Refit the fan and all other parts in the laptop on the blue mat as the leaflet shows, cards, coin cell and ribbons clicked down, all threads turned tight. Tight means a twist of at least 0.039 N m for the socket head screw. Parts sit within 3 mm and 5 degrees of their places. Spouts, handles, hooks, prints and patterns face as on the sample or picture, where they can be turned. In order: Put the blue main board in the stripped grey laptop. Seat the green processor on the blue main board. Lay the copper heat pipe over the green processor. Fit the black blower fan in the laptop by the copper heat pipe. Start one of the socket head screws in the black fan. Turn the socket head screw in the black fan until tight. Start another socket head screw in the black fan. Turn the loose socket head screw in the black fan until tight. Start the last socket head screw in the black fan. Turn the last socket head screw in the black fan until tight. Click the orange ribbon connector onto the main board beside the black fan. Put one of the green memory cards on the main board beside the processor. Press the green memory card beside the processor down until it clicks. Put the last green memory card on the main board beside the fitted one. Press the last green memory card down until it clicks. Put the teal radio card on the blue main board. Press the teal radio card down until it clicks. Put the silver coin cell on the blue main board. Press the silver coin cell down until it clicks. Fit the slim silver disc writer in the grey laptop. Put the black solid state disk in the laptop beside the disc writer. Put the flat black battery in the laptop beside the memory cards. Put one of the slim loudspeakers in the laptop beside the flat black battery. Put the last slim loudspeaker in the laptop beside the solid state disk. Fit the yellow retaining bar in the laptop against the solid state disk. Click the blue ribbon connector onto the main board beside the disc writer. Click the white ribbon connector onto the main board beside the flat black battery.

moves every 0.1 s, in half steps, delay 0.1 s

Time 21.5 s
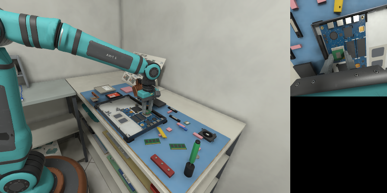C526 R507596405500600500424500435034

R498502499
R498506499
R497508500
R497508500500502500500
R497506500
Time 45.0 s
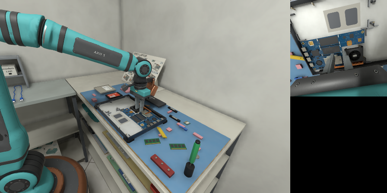C526 R497593401500600501431499573016

R537498352497484500500
R538498353497484500500
R539498351497484500500
R539498351499484499500
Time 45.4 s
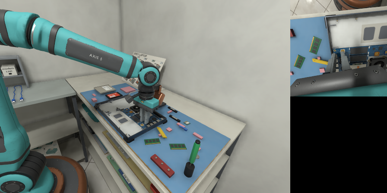C526 R504593374499600501424499566016

R537498351499486498500
R534498357497488500500
R530500374497490500500
R526504397497492500500
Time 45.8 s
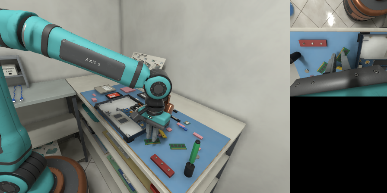C526 R512593344499600501419499558016

R516506430
R509506457
R504506481
R502504492
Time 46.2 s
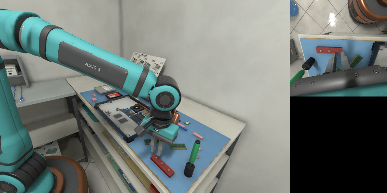C526 R514594334500600501418499557016

hold
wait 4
R497498502
hold
hold
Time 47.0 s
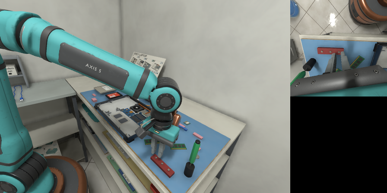C526 R515595333500600500418500557016

hold
R497510502
R497522502
R497526502
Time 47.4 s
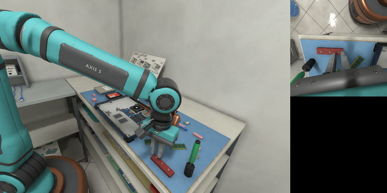C526 R514596334500600500418500557016

R498520501
R497512499
R497506499
hold
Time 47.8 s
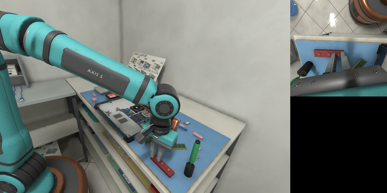C526 R514600334499600500418500557016

hold
R498498501500500500484
hold
hold
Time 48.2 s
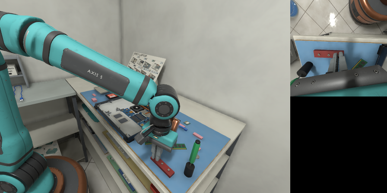C526 R514600334499600500418499557005

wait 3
R498490501
R497480502499498498500
R493466512499488498500
R491456526500474500500
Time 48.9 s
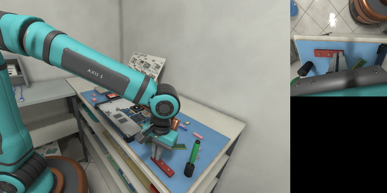C526 R514599334500600500417500556005

R481458560500448500500
R474470591500422500500
R468482612500402500500
R468492614502394501500
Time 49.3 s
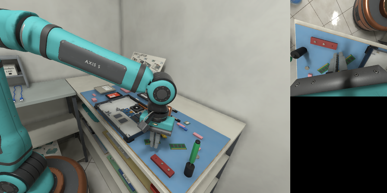C526 R512592343500600499404500529005

R469498609502390502500
R471498603502388500500
R471498600502388500500
R469498600502388501500
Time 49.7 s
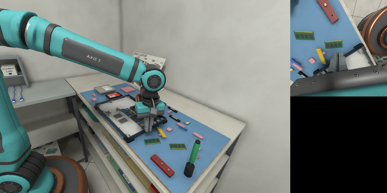C526 R506592364500600499408500460005

R469498602502388501500
R471498606500388500500
R470498614500390500500
R467500620500394500500
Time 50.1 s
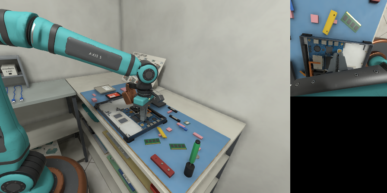C526 R500592386500600499467500406005

R468502611502414501500
R473504596502438502500
R482506567502466500500
R488508541
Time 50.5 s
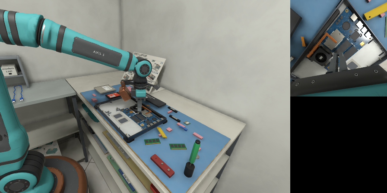C526 R495592406500600500519500402005

R492508517
R497506505
R498502502
hold
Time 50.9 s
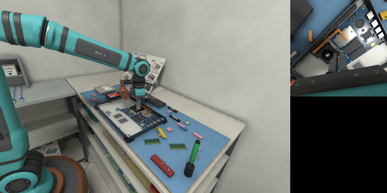C526 R494594409500600500522500402005

hold
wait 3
R500498498
hold
hold
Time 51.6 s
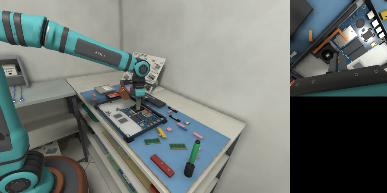C526 R494594409500600500521500402005

R498498498
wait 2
R498508500
R498516498
R498518498
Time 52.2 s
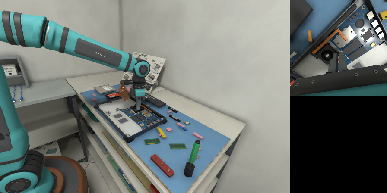C526 R494595409500600500521500402005

R498512498500508500500
R498506500500546500500
R498502500500588500500
R498500500500616500500
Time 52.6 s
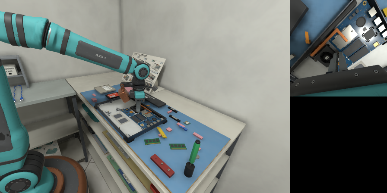C526 R494597409500600500512500401005

R498500500500624500500
R498500499500624500500
R497500499500624500500
R499500498500624500500
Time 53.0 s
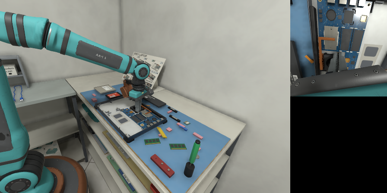C526 R494597409500600500439500421005

R498500499502624501500
R498500499500624500500
R498500499500626500500
R498498500500626498500
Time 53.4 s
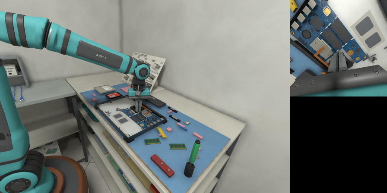C526 R494597409499600500401499489005

R498498500500624498500
R497498499499624498500
R499498498500624500500
R499498498500626500500
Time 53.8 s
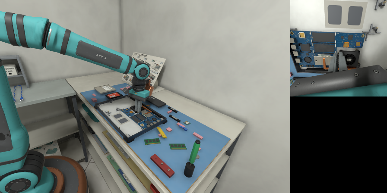C526 R494597409500600500431500572005

R498498499500624500500
R498498499500624500500
R498498499500624500500
R498498500500626500500
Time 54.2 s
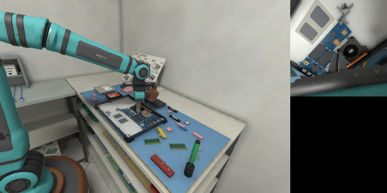C526 R494597409500600501505499600005

R498498498498626500500
R497498499498624501500
R497498499498624501500
R499498499500624500500
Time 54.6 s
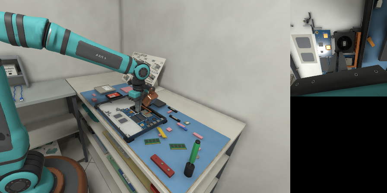C526 R494598409500600500576500565005

R498498499500624500500
R498498499500624500500
R498498500500626500500
R498498500500626500500
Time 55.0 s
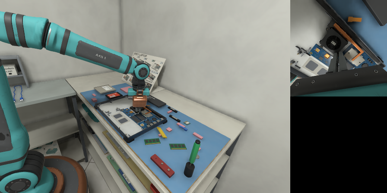C526 R494598409500600500600500500005

R498498500500624500500
R497498499501604502500
R499498498501562502500
hold
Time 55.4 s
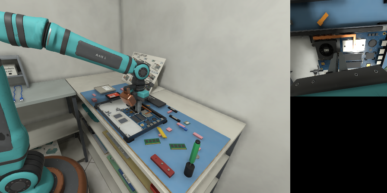C526 R494598409500600500571499430005

R498498499
hold
hold
R498498499500454500510
R498498499500410500508
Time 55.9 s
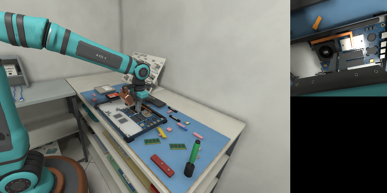C526 R494598409500600500563500423005

R500498500500380500500
R498498501499376498500
R498498501499374498500
R498496498500374500500
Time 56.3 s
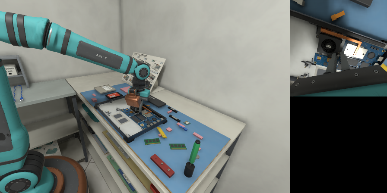C526 R494598409500600500599500488013

R498496498500374500500
R498498500500376500500
R498498499501376498500
R498498499500376500500
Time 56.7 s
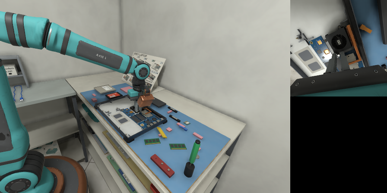C526 R494597409500600500583500556013

R499498499500374500500
R500498500500374500500
R498498501502376499500
R498498500502376500500
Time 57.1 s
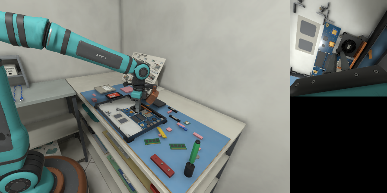C526 R494598409500600500516500599013

R498498498500376500500
R499498498500374500500
R498496499500374500500
R498496499500374500500
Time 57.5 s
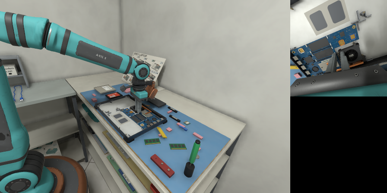C526 R494598409500600500439500579013

R500498500500376500500
R500498500500376500500
R498498501501376502500
R498498498500374500500
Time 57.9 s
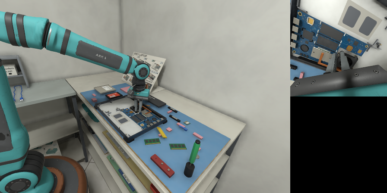C526 R494598409500600500401500510013

R498498498500374500500
R498498499500376500500
R498498499500376500500
R498498499500376500500
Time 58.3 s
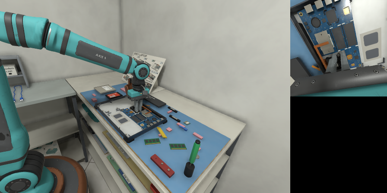C526 R494597409500600500424500435013

R499498498500374500500
R498498501500374500500
R498498500500396500500
R498498500500442500500
